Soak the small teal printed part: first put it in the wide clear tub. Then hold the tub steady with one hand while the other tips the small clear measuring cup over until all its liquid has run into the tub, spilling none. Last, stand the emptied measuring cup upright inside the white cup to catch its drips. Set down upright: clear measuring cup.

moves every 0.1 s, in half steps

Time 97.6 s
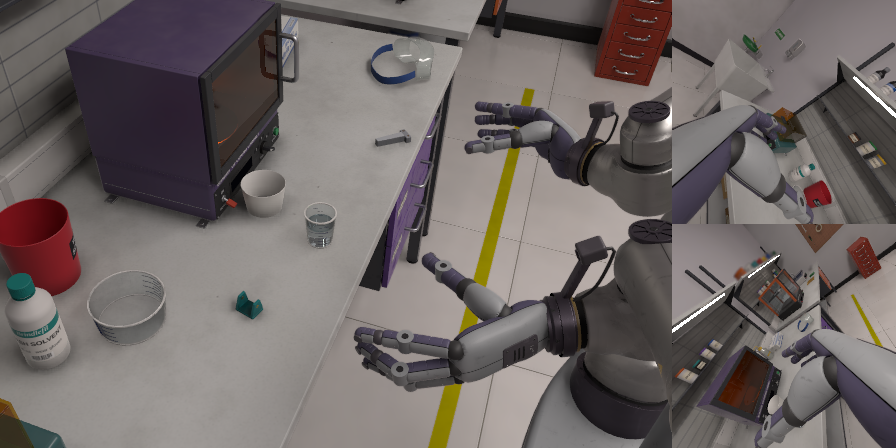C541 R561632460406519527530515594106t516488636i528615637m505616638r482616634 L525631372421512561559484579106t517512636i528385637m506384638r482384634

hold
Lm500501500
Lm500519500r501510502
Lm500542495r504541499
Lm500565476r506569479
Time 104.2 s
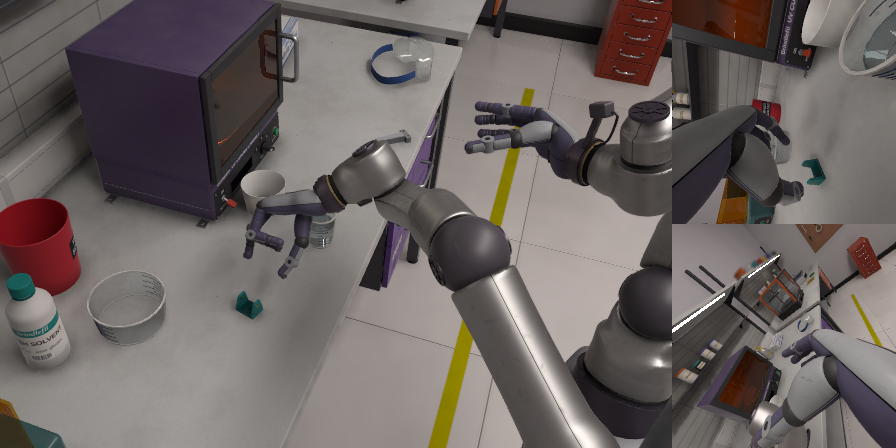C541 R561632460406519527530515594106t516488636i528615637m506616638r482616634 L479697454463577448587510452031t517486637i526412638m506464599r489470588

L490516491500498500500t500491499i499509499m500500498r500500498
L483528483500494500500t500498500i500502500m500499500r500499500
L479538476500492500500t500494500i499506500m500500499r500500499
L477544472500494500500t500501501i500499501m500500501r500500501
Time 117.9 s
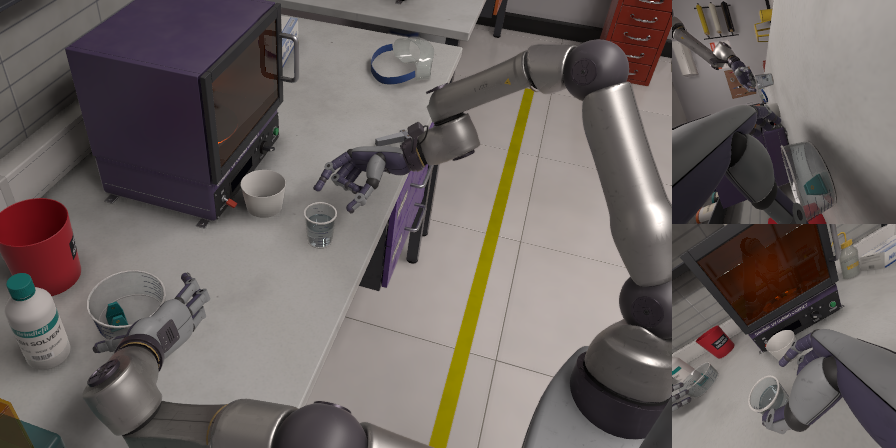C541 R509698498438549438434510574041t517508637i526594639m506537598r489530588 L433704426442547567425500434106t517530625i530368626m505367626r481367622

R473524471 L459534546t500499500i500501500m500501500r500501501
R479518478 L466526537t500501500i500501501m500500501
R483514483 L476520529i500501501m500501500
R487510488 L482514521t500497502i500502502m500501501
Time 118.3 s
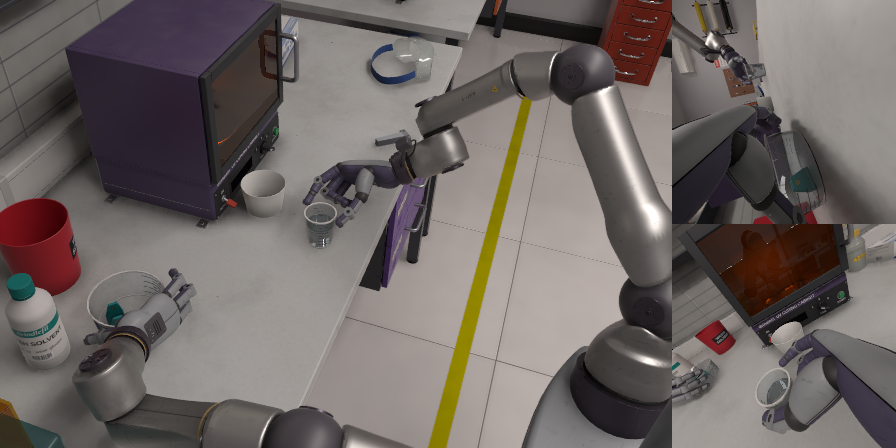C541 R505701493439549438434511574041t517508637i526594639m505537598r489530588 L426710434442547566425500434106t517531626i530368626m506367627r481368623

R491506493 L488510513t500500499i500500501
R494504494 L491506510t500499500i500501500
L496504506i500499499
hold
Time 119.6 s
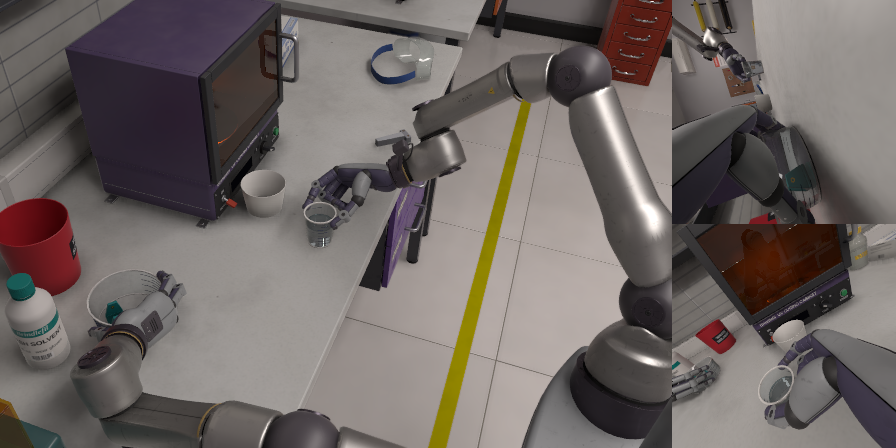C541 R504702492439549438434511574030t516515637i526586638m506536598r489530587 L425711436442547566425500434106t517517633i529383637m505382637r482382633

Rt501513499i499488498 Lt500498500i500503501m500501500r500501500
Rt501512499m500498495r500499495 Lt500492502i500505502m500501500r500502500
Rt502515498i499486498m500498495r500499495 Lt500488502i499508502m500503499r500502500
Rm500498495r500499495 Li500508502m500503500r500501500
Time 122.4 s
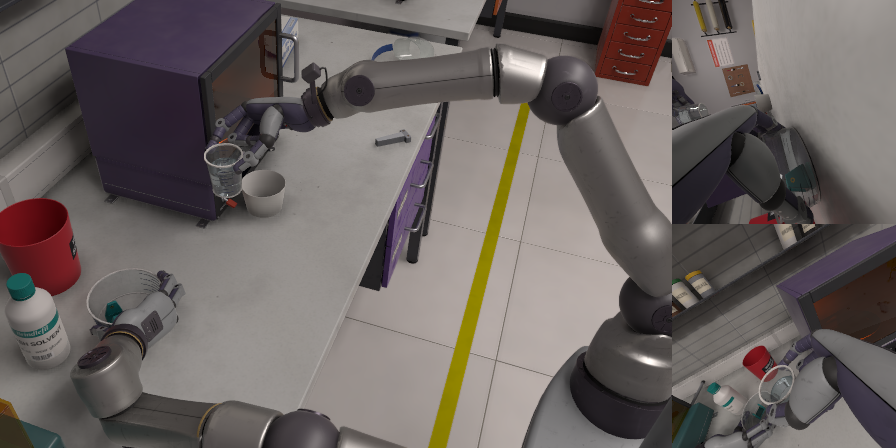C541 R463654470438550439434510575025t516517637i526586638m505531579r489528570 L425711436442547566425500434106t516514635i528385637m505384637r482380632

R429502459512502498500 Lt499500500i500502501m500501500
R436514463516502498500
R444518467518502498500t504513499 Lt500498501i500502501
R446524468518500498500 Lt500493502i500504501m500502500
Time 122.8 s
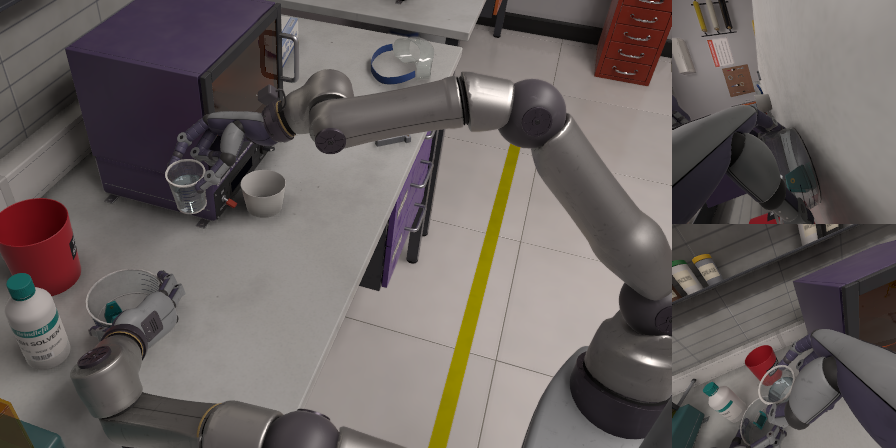C541 R451657463439558445435503576025t516517637i526586638m505531579r489528570 L425711436442547566425500434106t516515634i528386638m505384637r482380632

R447526470518500498500 Lt500488503i500507502m500503501r500501500
R445538469520502497500 Lt500488503i500507502
R443544465518502498500 Li500507502m500504501
R440552462514500497500 Lt500492502i500506502m500503501
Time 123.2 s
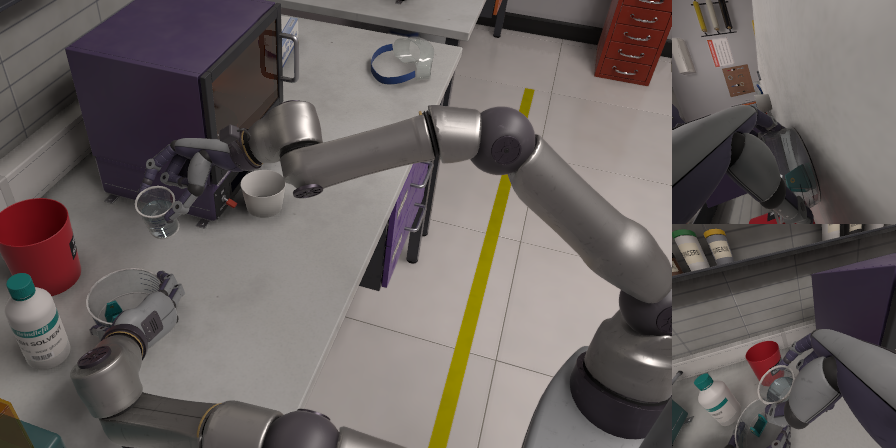C541 R438667454441567455435494576025t517517637i526585638m506531579r489528570 L425711436442547566425500434106t516513635i528386638m505384638r482381632

R443552463508500499500 Lt500495501i500504501m500502500r500499500
R449556463504502501500 Lt500496501i500503501
R458550466 Lt500497501m500501500
R467540471 Lt500498501i500502501
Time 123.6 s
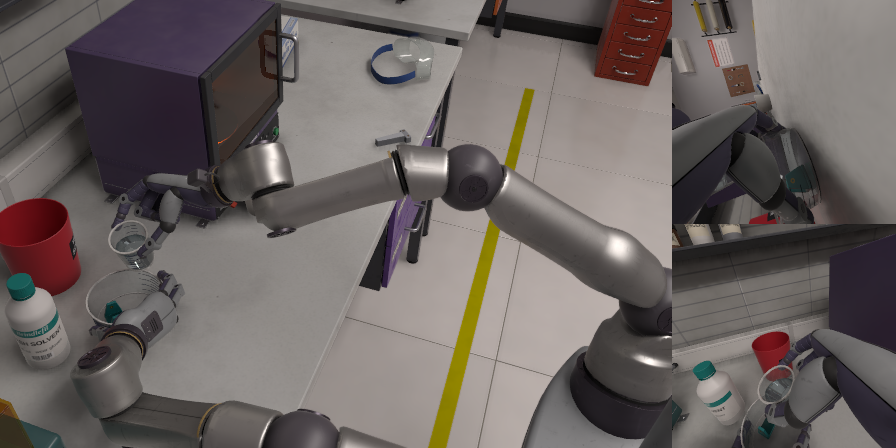C541 R428679447441569457435492576025t517517637i526585638m505531579r489528570 L425711436442547566425500434106t516515634i528386638m505385638r482380632

R478528478t502514498 Li500501500
R486520484
R491516486 Lt500494502i500503501m500502500
R493510487 Lt500493502i500504501r500501500
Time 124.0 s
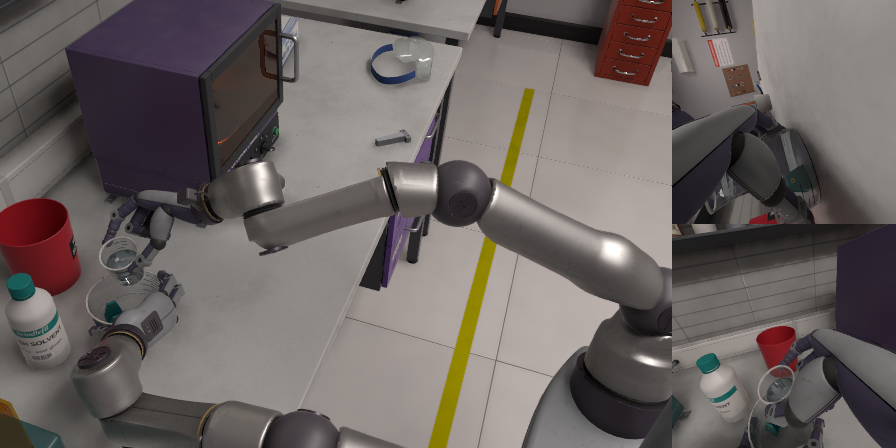C541 R425683443441568457435492576025t517517637i526586638m506531579r489528570 L425711436442547566425500434106t516515635i528386638m505384638r482380632

R494508489 Li500504501
Li500504501
R499500498 Lt500496501r500499500
Lt500497501i500503501
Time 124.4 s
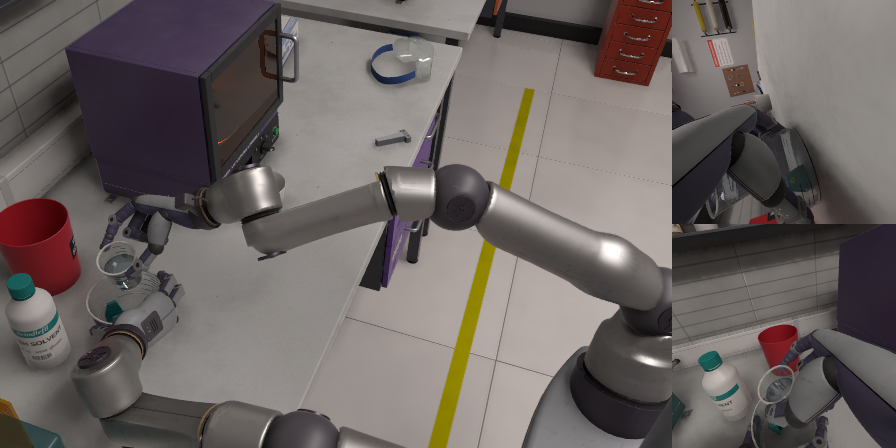C541 R424683442441568457435492576025t517517637i526586638m505531579r489528570 L425711436442547566425500434106t516514635i528386638m505384638r482380632

hold
Lt500497501i500502501
Lt500497501m500501501
Lt500498501i500502501
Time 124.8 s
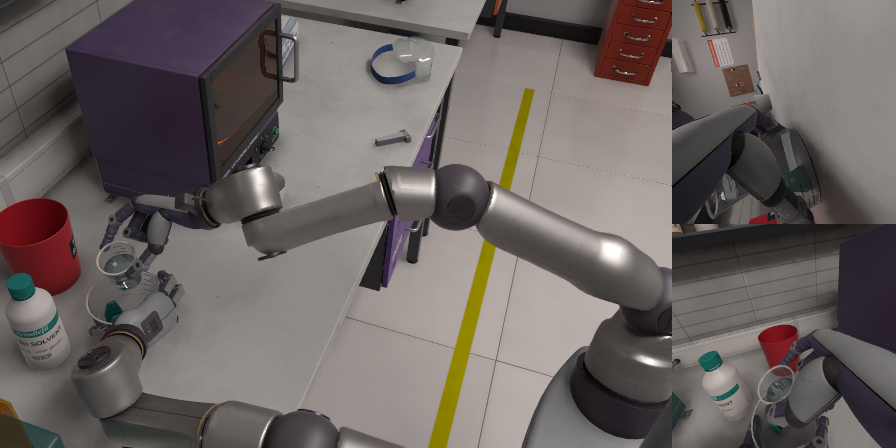C541 R424683442441568457435492576025t517517637i526586638m506531579r489528570 L425711436442547566425500434106t516515635i528386638m506384638r482380632

Lt500497501
Lt500494502i500503501m500502500r500501500
Rt501514498 Li500503501
Lt501495501i500503501
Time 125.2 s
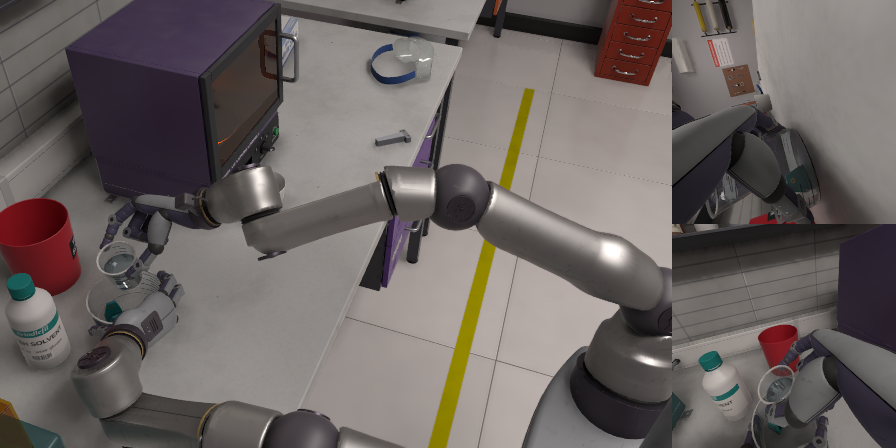C541 R424683442441568457435492576025t517517637i526586638m506531579r489528570 L425711436442547566425500434106t516515635i528386638m506384638r482381632

Lt501496501i500503501
Li500503501r500499500
Lt500495501i500504501m500503500
Lt500492502i500504501
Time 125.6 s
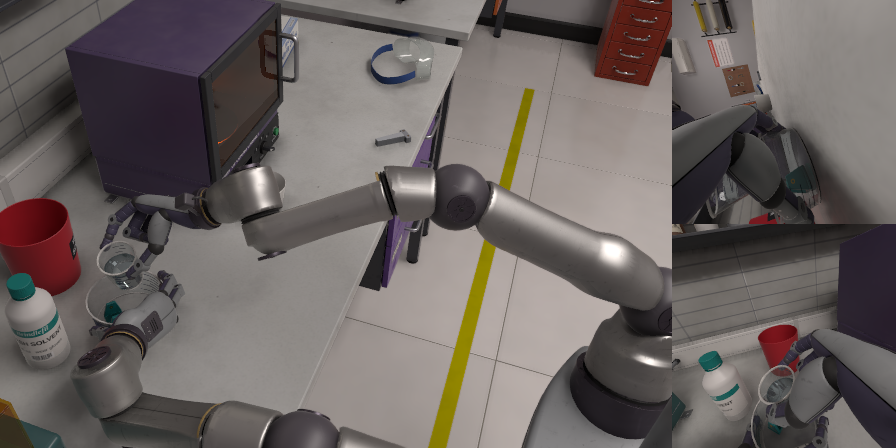C541 R424683442441568457435492576025t516517637i526586638m506531579r489528570 L425711436442547566425500434106t517514635i528387638m506385638r482380632

Lr500501500
Lt500495502i500503501
Lt500496501i500502500m500501500
Lt500498501i500502501r500499500
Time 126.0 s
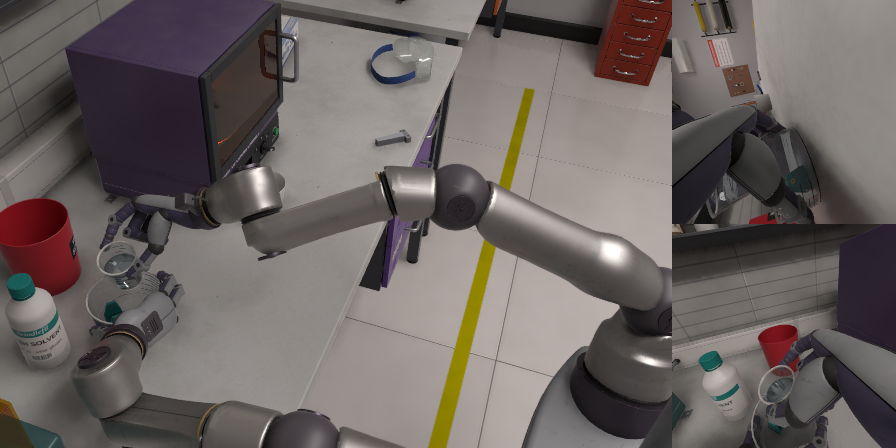C541 R424683442441568457435492576025t516517637i526586638m506531579r489528570 L425711436442547566425500434106t517514635i528387638m506384638r482381632

Li500501500
hold
Lt500498500m500501500
Lt500497501i500503501r500501500
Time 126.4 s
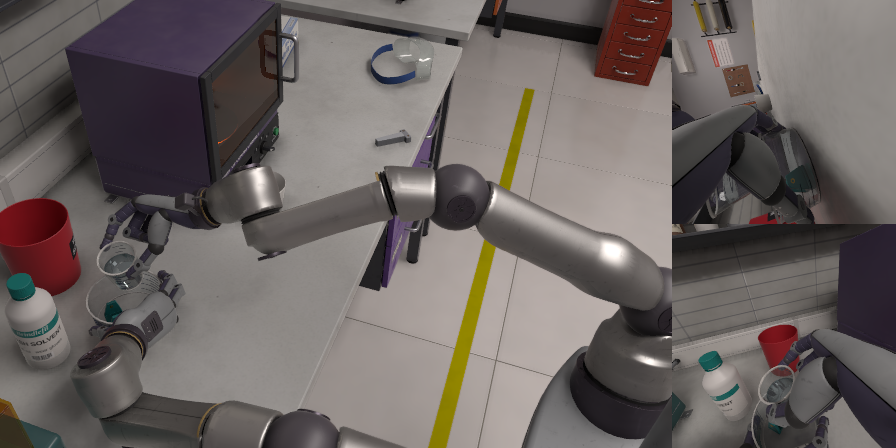C541 R424683442441568457435492576025t516517637i526586638m506531579r489528570 L425711436442547566425500434106t516515635i528386637m506384638r482380632

Lt500495501i500504501m500502501
Lt500492502i500505501m500503501
Li500504501
Lt500494501i500503501
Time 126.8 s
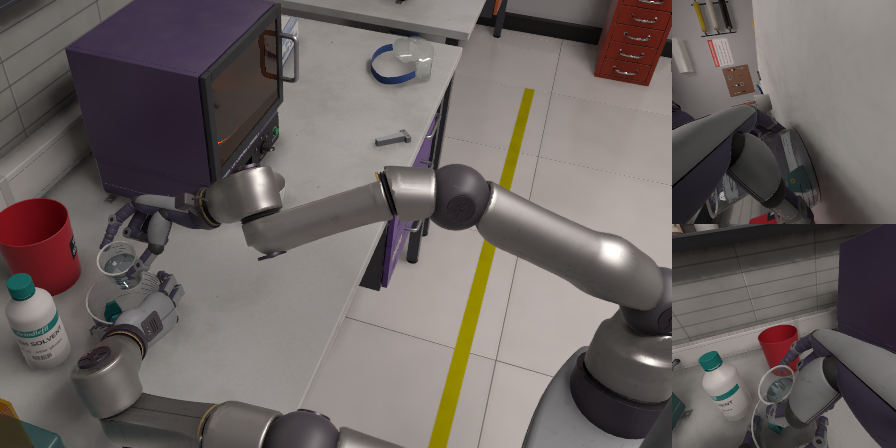C541 R424683442441568457435492576025t516517637i526586638m505531579r489528570 L425711436442547566425500434106t517513635i528387638m506384638r482381632

Lt499497501i500503501r500499500
R500502500502498499500 Lt499498501i500502501m500502500
R499506498506498498500 Lt499498501i500502501
R499512496512496498500 Lt500498501i501501500m500501500
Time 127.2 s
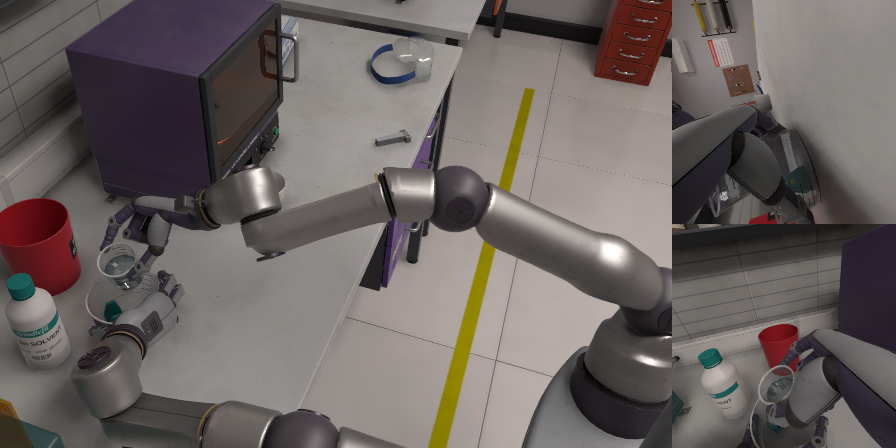C541 R424684442442570459434490575025t516517637i526586638m505531579r489528570 L425711436442547566425500434106t516515635i528386638m505384638r482380632

R498516494516496498500
R498520494520494497500 Lt500497501r500501500
R497522492521494495500t504514498
R497520492522494497500 Lt500497501
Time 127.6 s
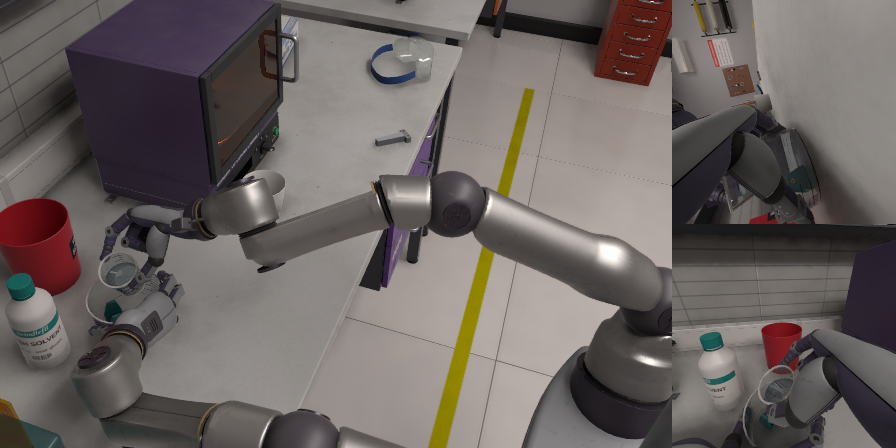C541 R424688441445577466431482570025t516517637i526586638m506531579r489528570 L425711436442547566425500434106t516515635i528386638m505384638r482381632

R497518492520494497500 Lr500499500
R496512495518494498500
R495510493518494498500
R496510495516494498500 Lt500497501r500501500
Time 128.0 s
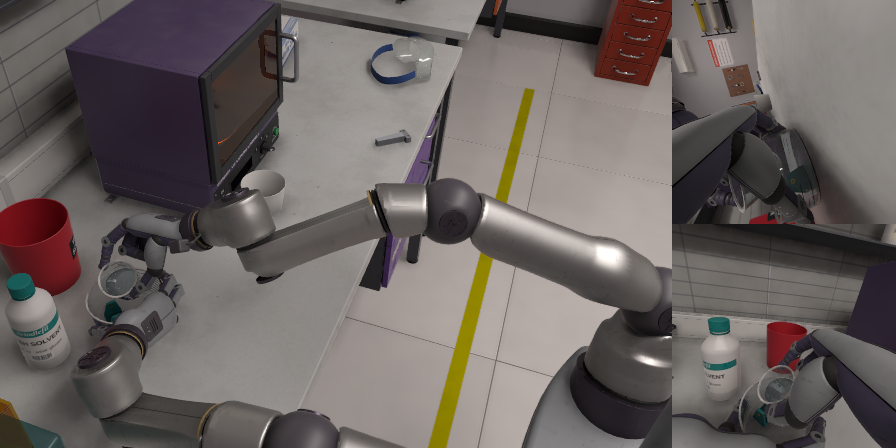C541 R423692440448582476428474564025t517517637i526586638m505531579r489528570 L425711436442547566425500434106t516515635i528386638m505384638r482380632

R496506495515494499500
R498504494513496500500t501514498
R498502494512496498500
R499504496512496498500
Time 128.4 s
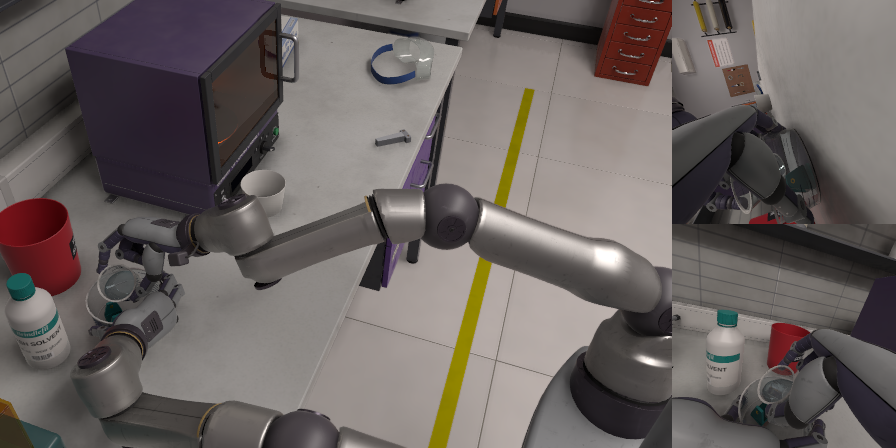C541 R422693439450585483425468558025t517517637i526586638m505531579r489528570 L425711436442547566425500434106t516515635i528386638m505384638r482381632

R499502496513496500500
R497502499513496500500
R499502496513496500500
R498500494513496500500
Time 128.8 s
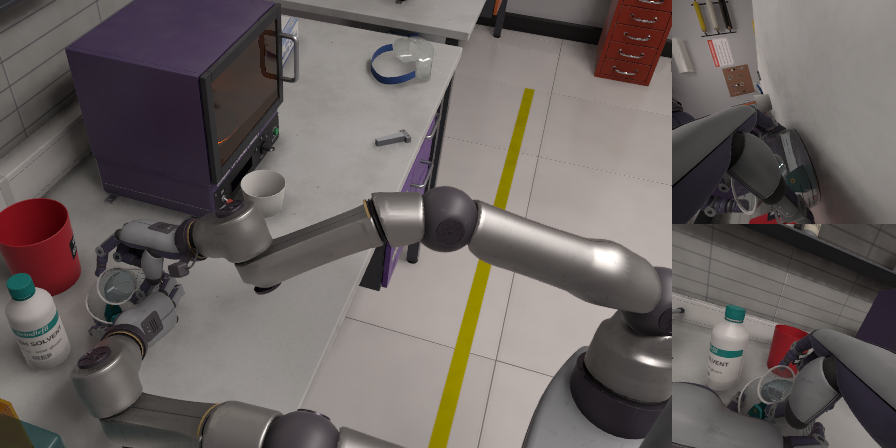C541 R422694438451586490423463552025t517517637i526586638m505531579r489528570 L425711436442547566425500434106t516515635i528386638m505384638r482381632

R499498496513496500500
R499498496513496500500
R497498499513496500500
R497500497513496500500
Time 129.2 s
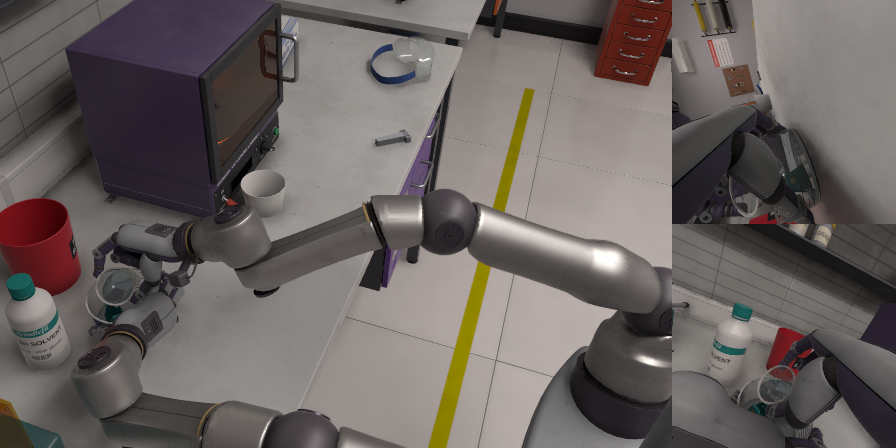C541 R422694438451587496422459547025t517517637i526586638m506531579r489528570 L425711436442547566425500434106t516515635i528386638m506384638r482381632

R499498496513496500500
R499498496513496500500
R499498498513496500500
R499498498513494500500
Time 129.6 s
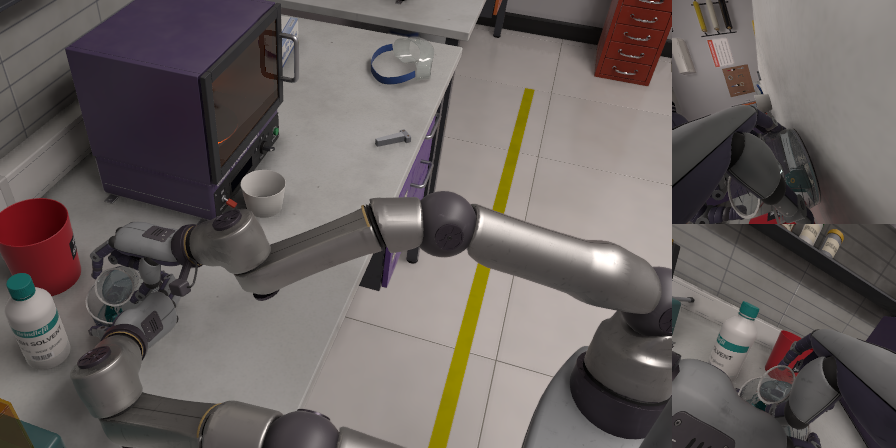C541 R422694438452587502420455540025t517517637i526586638m505531579r489528570 L425711436442547566425500434106t516515635i528386638m505384638r482381632

R499496498513494500500
R499498498513496500500
R499498496513496500500
R499498498513496502500
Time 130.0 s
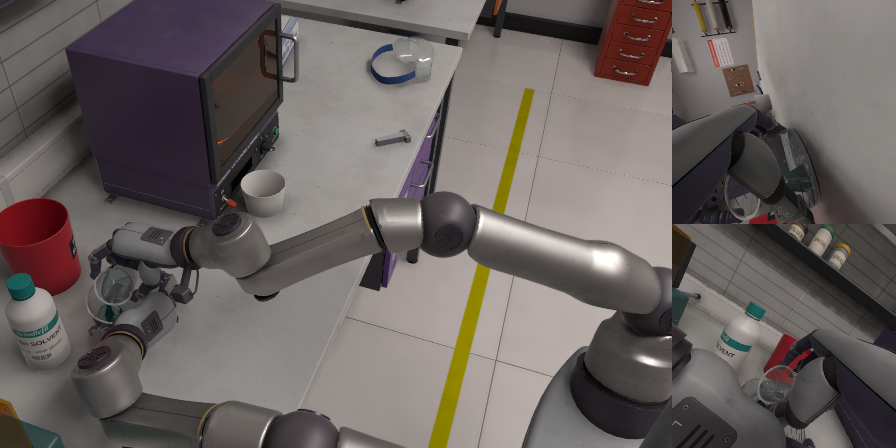C541 R421693437451587510419451532025t517517637i526586638m505531579r489528570 L425711436442547566425500434106t516515635i528386638m506384638r482381632

R499498498511496502500
R501498497511496500500
R501496497513496500500
R500494500513496502500
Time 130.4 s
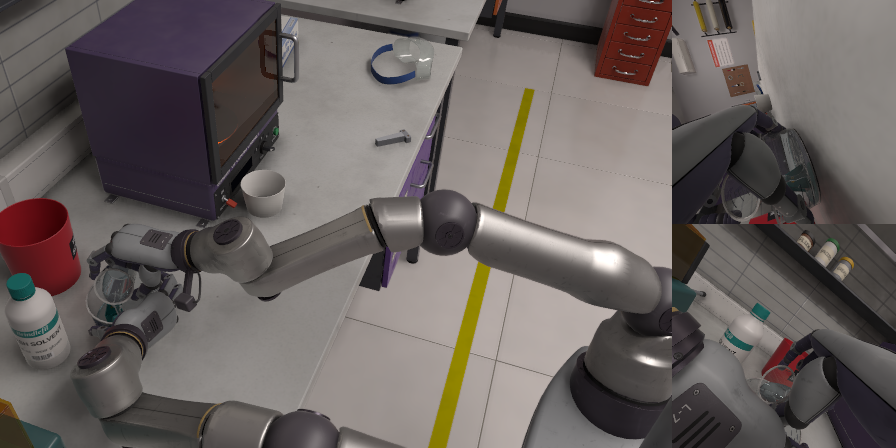C541 R421692437450585517418448525025t517517637i526586638m505531579r489528570 L425711436442547566425500434106t516515635i528386638m506384638r482381632

R500496500513496502500
R501496497513496500500
R501496497511496500500
R501496497513496502500
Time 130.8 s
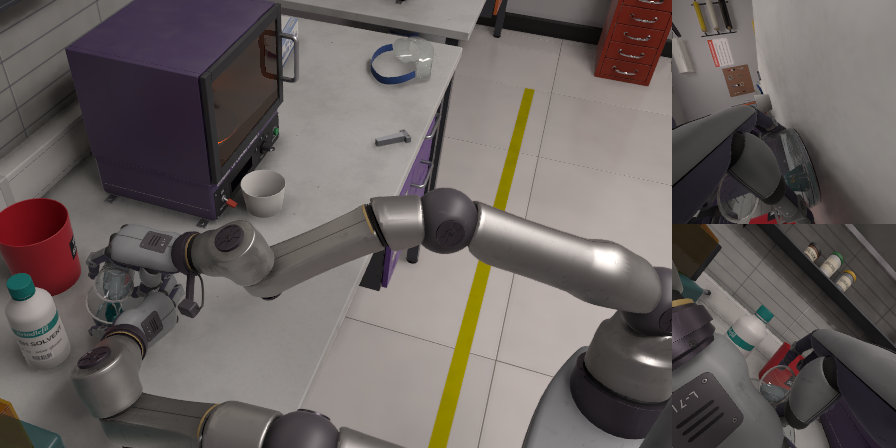C541 R422691437449583523418445517025t517517637i526586638m506531579r489528570 L425711436442547566425500434106t516515635i528386638m505384638r482381632

R500498500513496502500
R500496500513496502500
R501498502513496502500
R502498499516496503500
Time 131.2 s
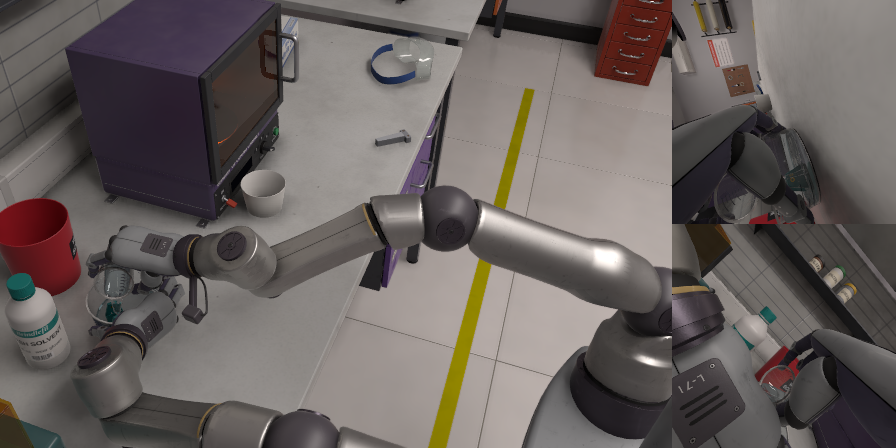C541 R422691438447579530419443509025t517517637i526586638m505531579r489528570 L425711436442547566425500434106t516515635i528386638m505384638r482381632

R502498499518496502500
R501496502520494503500
R501496504522494503500
R501498504522494503500
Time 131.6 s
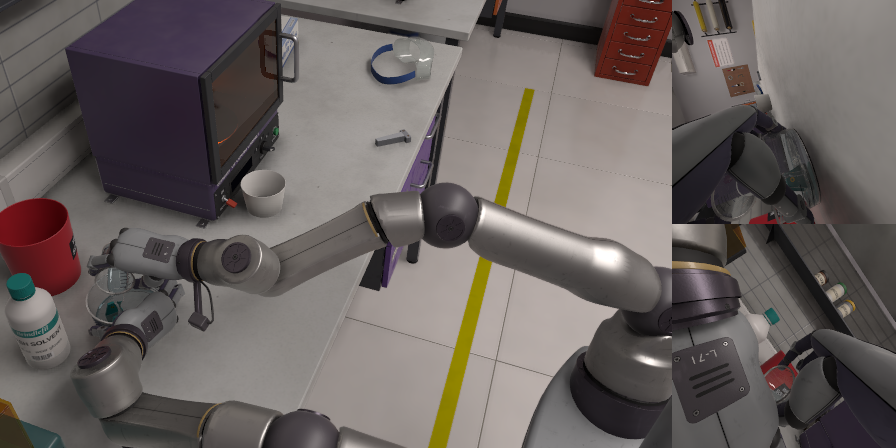C541 R422690438444573540420440497025t517517637i526586638m506531579r489528570 L425711436442547566425500434106t516515635i528386638m505384638r482381632

R501498502523494505500
R500498506521496505500
R501500504518496504500
R501500504516496503500
